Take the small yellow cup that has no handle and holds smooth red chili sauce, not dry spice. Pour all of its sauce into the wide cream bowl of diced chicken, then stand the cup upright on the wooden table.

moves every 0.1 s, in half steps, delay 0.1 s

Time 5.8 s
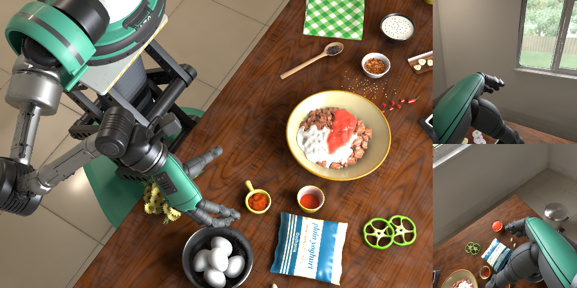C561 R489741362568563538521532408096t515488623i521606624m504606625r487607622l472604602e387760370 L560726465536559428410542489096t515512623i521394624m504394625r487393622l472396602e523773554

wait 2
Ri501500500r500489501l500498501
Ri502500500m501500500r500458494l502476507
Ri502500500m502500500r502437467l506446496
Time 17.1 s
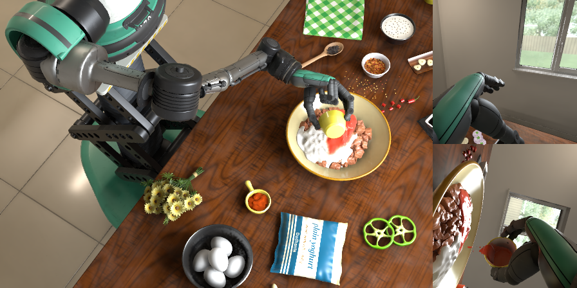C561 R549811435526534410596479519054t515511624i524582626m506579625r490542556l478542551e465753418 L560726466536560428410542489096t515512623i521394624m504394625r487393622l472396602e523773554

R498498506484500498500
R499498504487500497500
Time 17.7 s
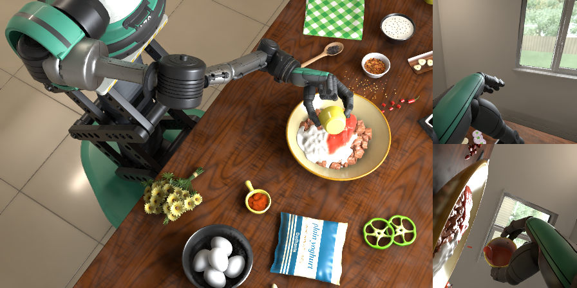C561 R549810436526520406596481522054t515511624i524582626m506579625r490542556l478542551e467753424 L560726465536560428410542489096t515512623i521394624m504394625r487393622l472396602e523773554

R499500502496500499500
R499500502e503496510
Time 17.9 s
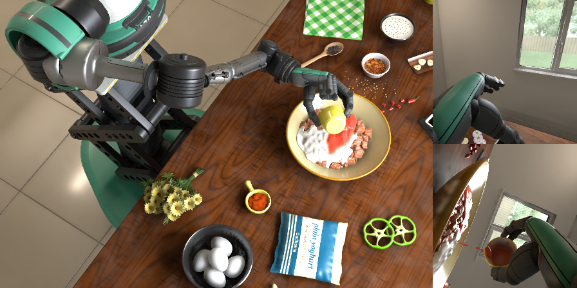C561 R549809436526519405595481523054t515511624i524582625m506579625r490543556l478542551e467754425 L560726465536559428410542489096t515512623i521394624m504394625r487393622l472396602e523773554

R499500502497500500500
R499498502497500500500
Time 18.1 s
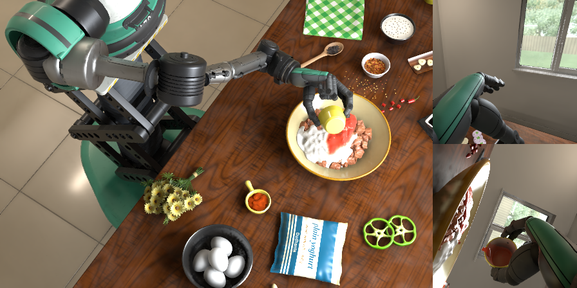C561 R549810436526518405595481523054t515511624i524582625m506579625r490543556l478542551e467753426 L560726465536560428410542489096t515512623i521394624m504394625r487393622l472396602e523772554

R500500500
R500500500
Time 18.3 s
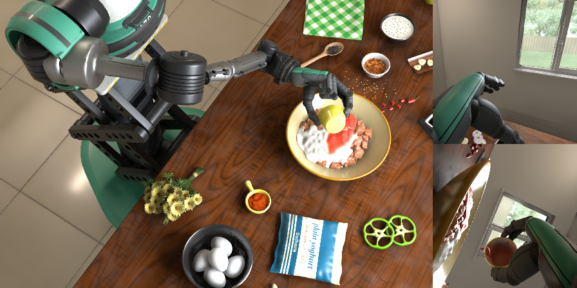C561 R549810436526517405595481523054t515511624i524582625m506579625r490543556l478542551e467753426 L560726466536559428410542489096t515512623i521394624m504394625r487393622l472396602e523772554

R500500500498500499500
hold
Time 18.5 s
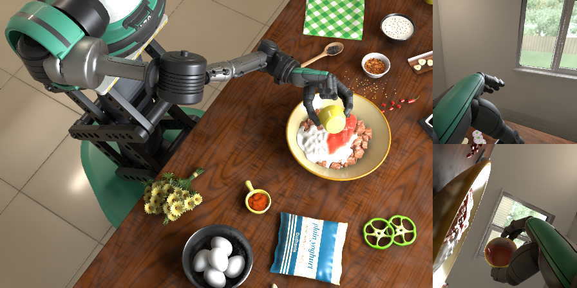C561 R549810436526517405595481523054t515511624i524582625m506579625r490543556l478542551e467753426 L560726465536560428410542489096t515512623i521394624m504394625r487393622l472396602e523772554

hold
hold
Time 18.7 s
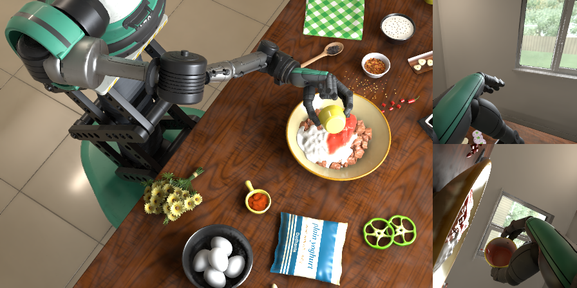C561 R549810436526516405595481523054t515511624i524582625m506579625r490543556l478542551e467753427 L560726465536560428410542489096t515512623i521394624m504394625r487393622l472396602e523772554

R499498502499500502500
hold
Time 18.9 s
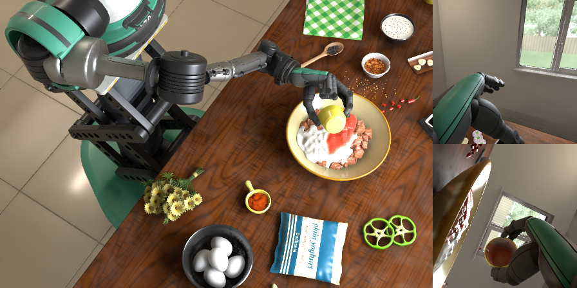C561 R549810436526516405595481523054t515511624i524582625m506579625r490543556l478542551e467753427 L560726465536559428410542489096t515512623i521394624m504394625r487393622l472396602e523772554

hold
hold
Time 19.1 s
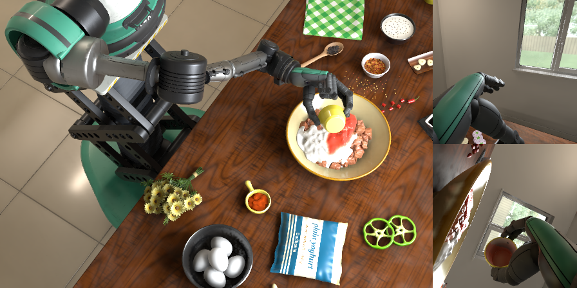C561 R549810436526515405596482523054t515511624i524582625m506579625r490543556l478542551e467753427 L560726465536559428410542489096t515512623i521394624m504394625r487393622l472396602e523772554

hold
hold
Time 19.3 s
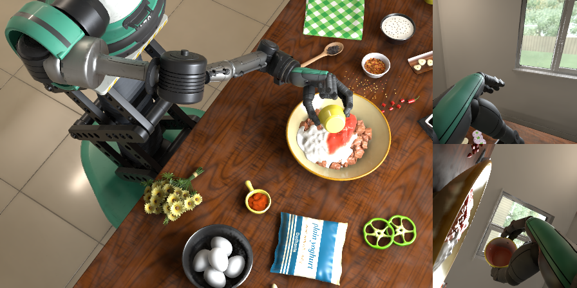C561 R549810436526515405596482523054t515511624i524582625m506579625r490543556l478542551e467753427 L560726465536559428410542489096t515512623i521394624m504394625r487393622l472396602e523772554

hold
hold
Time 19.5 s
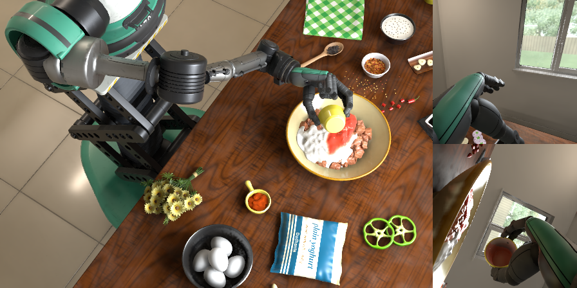C561 R549810436526515405596482523054t515511624i524582625m506579625r490543556l478542551e467753427 L560726465536559428410542489096t515512623i521394624m504394625r487393622l472396602e523772554

hold
R501500496511500499500
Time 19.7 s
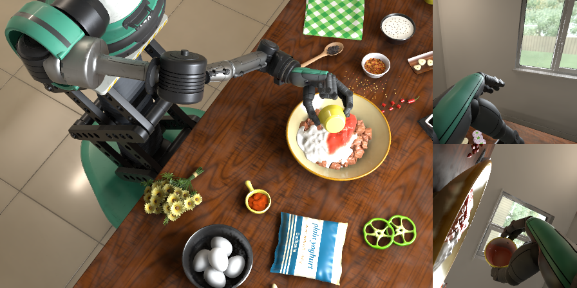C561 R549810436526515405596482523054t515511624i524582625m506579625r490543556l478542551e467753427 L560726465536559428410542489096t515512623i521394624m504394625r487393622l472396602e523772554

R502500491524500501500e492496468
R501502486533500503500e487498452
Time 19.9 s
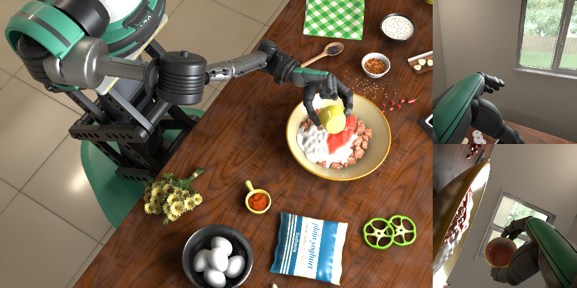C561 R549810436526520406595480522054t515511624i524582625m506579625r490543556l478542551e467753426 L560726466536559428410542489096t515512623i521394624m504394625r487393622l472396602e523772554

R501504486536498503500e483504447
R499502484539500502500e479504443
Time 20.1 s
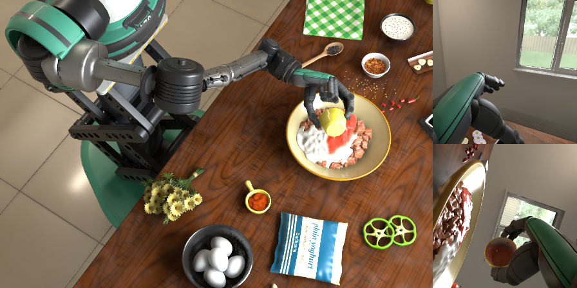C561 R549811435526532409596479520054t515511624i524582625m506579625r490543556l478542551e466753421 L560726466536559428410542489096t515512623i521394624m504394625r487393622l472396602e523772554

R501498486539500502500
R501496486540500501500
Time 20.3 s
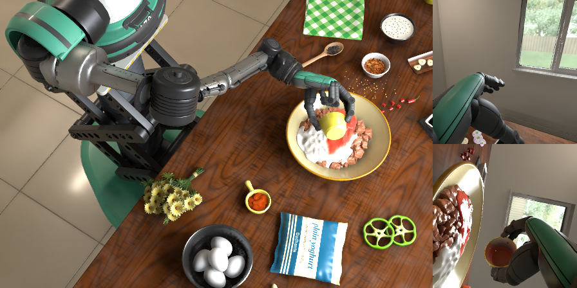C561 R549811433525545414596477517054t515511624i524582625m506579625r490543556l478542551e464753416 L560726465536559428410542489096t515512623i521394624m504394625r487393622l472396602e524773554

R501494486538500499500
R499496484538500499500
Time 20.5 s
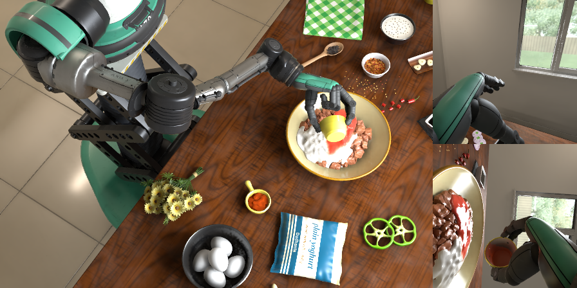C561 R550811432525557422596476513054t515511624i524582625m506579625r490543556l478542551e462753411 L560726465536559428410542489096t515512623i521394624m504394625r487393622l472396602e524773554

R498498483538500499500
R496498482538500497500
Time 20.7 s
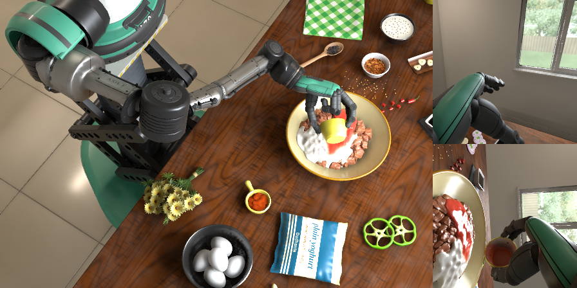C561 R550812431525567430596474510054t515511624i524582625m506579625r490543556l478542551e459752406 L560726465536559428410542489096t515512623i521394624m504394625r487393622l472396602e523773554

R494498485539502495500
R485500486539502495500
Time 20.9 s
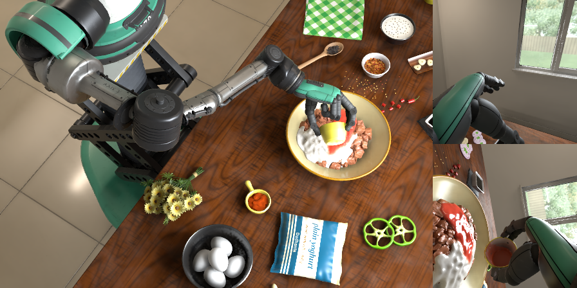C561 R549812430526576440596472506054t515511624i524582625m506579625r490543556l478542551e456752401 L560726465536559428410542489096t515512623i521394624m504394625r487393622l472396602e523773554

R479500488539502495500
R469500491536502495500
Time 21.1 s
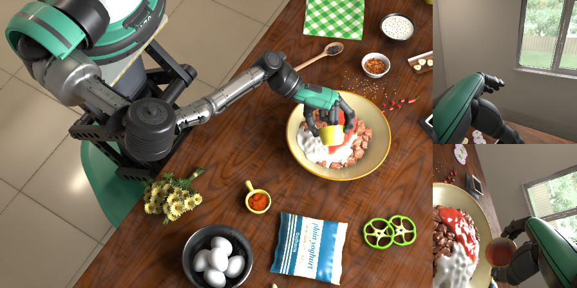C561 R548812429527583451595470501054t515511624i524582625m506579625r490543556l478542551e453753397 L560726465536559428410542489096t515512623i521394624m504394625r487393622l472396602e523773554

R463500492536504495500
R456500494538506494500
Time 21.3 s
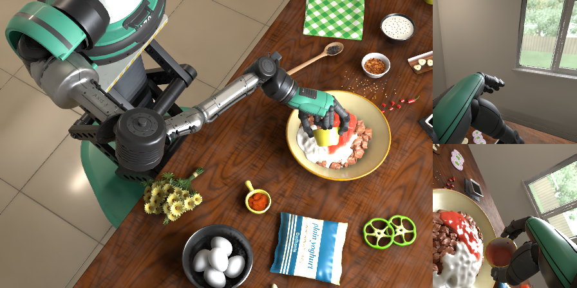C561 R544812428528588462595468496054t515511624i524582625m506579625r490543556l478542551e448754392 L560726465536559428410542489096t515512623i521394624m504394625r487393622l472396602e523773554

R451498498539506495500
R449498501538506497500
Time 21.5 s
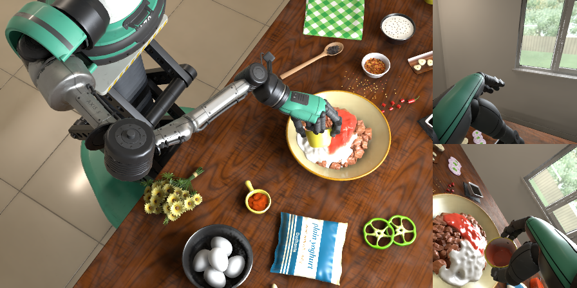C561 R540812428529592475594467489054t515511624i524582625m506579625r490543556l478542551e443755387 L560726465536559428410542489096t515512623i521394624m504394625r487393622l472396602e523773554

R446500501538506497500
R444500504538506497500
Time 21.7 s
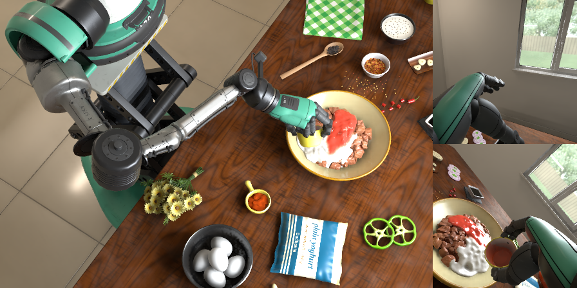C561 R534812429530594487593468483054t515511624i524582625m506579625r490543556l478542551e437757382 L560726465536559428410542489096t515512623i521394624m504394625r487393622l472396602e523773554

R442502506538506497500
R444500507537508498500e434528474
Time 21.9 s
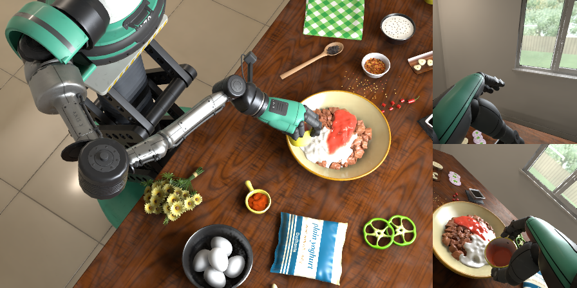C561 R528812430531595500592470476054t515511624i524581625m506579625r490543556l478542551e430759378 L560726465536559428410542489096t515512623i521394624m504394625r487393622l472396602e523773554

R444502507538508499500e433532478
R445504508538506499500
